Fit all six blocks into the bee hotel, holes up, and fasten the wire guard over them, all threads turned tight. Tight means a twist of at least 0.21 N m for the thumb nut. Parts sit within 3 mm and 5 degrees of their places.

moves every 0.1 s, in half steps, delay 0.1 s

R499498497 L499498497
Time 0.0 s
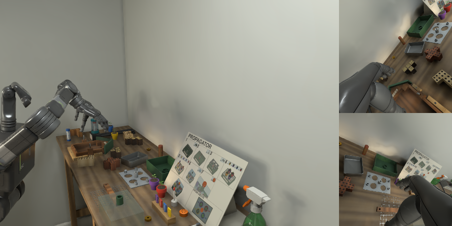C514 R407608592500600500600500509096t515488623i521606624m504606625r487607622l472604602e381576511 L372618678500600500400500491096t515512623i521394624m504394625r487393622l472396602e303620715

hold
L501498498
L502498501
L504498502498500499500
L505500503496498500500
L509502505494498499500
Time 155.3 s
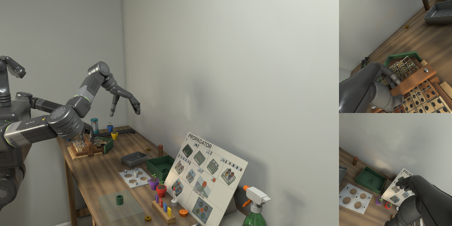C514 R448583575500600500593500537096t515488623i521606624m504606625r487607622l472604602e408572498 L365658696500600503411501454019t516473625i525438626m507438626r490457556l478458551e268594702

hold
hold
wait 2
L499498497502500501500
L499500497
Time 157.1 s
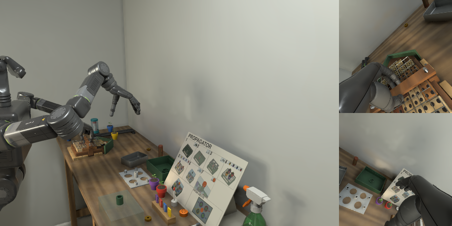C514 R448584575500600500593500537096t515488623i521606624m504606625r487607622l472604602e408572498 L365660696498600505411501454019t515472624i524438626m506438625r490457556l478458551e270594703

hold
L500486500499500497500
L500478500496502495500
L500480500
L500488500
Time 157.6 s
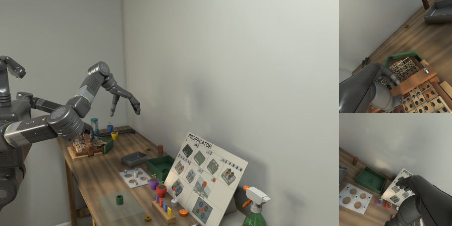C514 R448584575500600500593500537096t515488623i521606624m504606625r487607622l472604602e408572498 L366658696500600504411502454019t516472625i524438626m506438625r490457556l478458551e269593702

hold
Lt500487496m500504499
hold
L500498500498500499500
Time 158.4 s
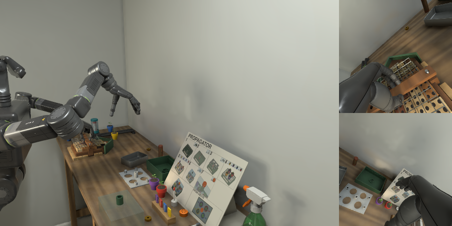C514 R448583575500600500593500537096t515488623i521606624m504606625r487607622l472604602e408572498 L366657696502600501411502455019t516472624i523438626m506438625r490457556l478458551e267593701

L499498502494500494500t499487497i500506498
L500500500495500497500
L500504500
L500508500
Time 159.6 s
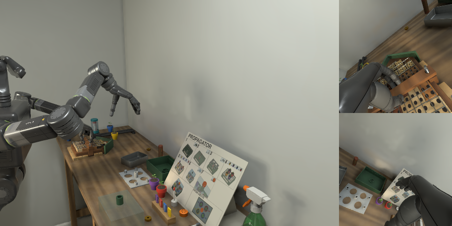C514 R448583575500600500593500537096t515488623i521606624m504606625r487607622l472604602e408572498 L365661696505600497411503455019t515473624i524438626m506438625r490457556l478458551e266593701

hold
Lt499493498i499503499m500502499
Lt500501500i500501500m500501500
Li500499500m500499500
Lt500501500i500498500m500498500
Lt500502500i500497500m500497500
Lt500503500i500497500m500497500
Lt500506500i500493500m500493500r500501504l500501503
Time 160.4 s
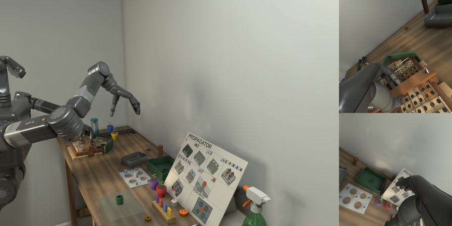C514 R448583575500600500593500537096t515488623i521606624m504606625r487607622l472604602e408572498 L365661696505600497411503455024t515475625i524436626m506436626r490457556l478458551e267593701

Lt500506500
Lr500502507l501502506
Ll500501503
L499496497r500499503l500500503
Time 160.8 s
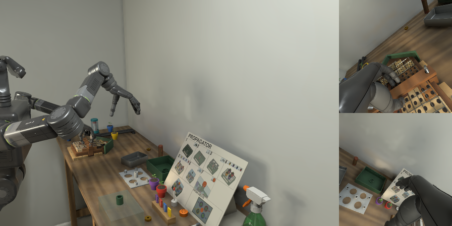C514 R448583575500600500593500537096t515488623i521606624m504606625r487607622l472604602e408572498 L366661696504600497411503455036t515480624i524429626m506429625r490459562l478460556e267593701

L499492497r500500502l500500502
L499490497r500500502
Lt500497500
Lr500501501l501500501
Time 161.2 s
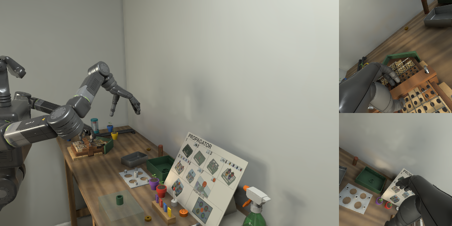C514 R448583575500600500593500537096t515488623i521606624m504606625r487607622l472604602e408572498 L365660696505600497411503455037t515481624i524429626m506429626r490459564l478460558e266593701

Lt500497500r500501501
hold
L501494498l500501501
L501476498
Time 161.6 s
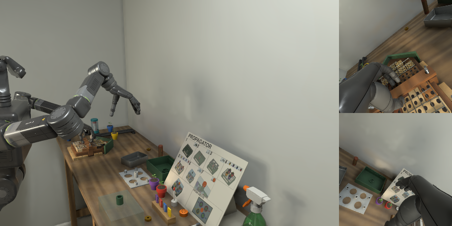C514 R448583575500600500593500537096t515488623i521606624m504606625r487607622l472604602e408572498 L365660696505600497411503455034t515478624i524429626m506429626r490460566l479461559e266593701

L507456499
L541444499500498500500
L580450500500496500500t500502500i500498500m500497500
L615468501502494501500t500503500i500497500m500496500
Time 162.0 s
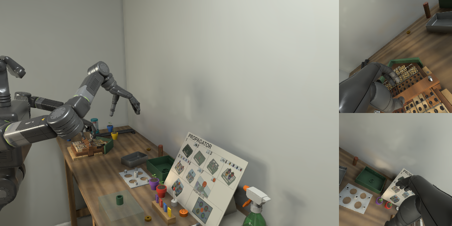C514 R447583575500600500593500537096t515488623i521606624m504606625r487607622l472604602e408572498 L372651696505600497411503454035t515478624i524428626m506428626r490460566l478461560e272593703

L633486501501494503500
L639498499501492503500
L639500499502492501500e648504511
L639498499504490500500
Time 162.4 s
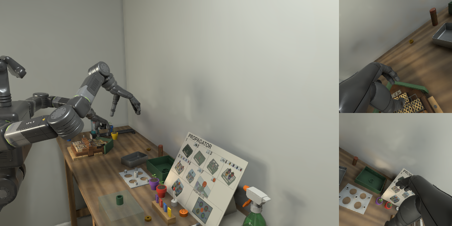C514 R448584575500600500593500537096t515488623i521606624m504606625r487607622l472604602e408572498 L395650697503600497413501450040t515481624i524426626m506425626r490460566l478461560e292596708

L637496503504490500500
L635498502502490501500
L638500501502490501500
L636500500504490502500
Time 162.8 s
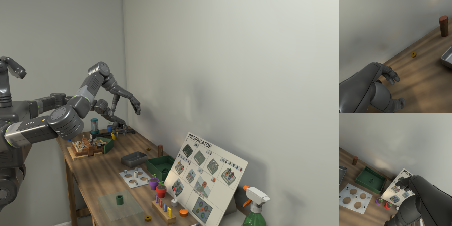C514 R448584575500600500593500537096t515488623i521606624m504606625r487607622l472604602e408572498 L425650697501600498417500444040t515481624i524426626m506425626r490460566l478461560e327596704

L636500500504490502500e634502436
L632504503503490499500e629504424
L628510503503492499500e622508409
L610526502503494499500
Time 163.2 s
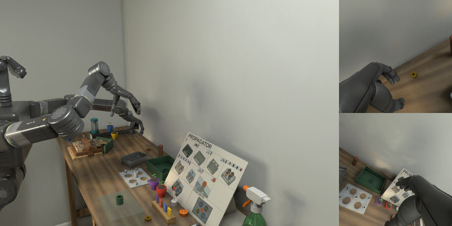C514 R448584575500600500593500537096t515488623i521606624m504606625r487607622l472604602e408572498 L451652698500600499421499439040t515481624i524426626m506425626r490460566l478461560e353597690

L589540503503496499500
L554546504503496499500
L525540504
L504522505
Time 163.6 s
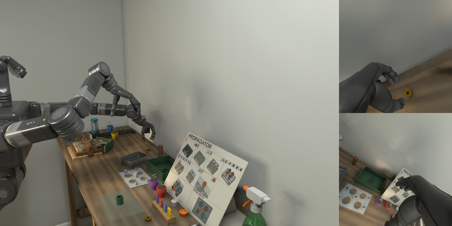C514 R448584575500600500593500537096t515488623i521606624m504606625r487607622l472604602e408572497 L464660698499600499422499437040t515481624i524426626m506425626r490460566l478461560e367602674

L498508504
hold
hold
hold
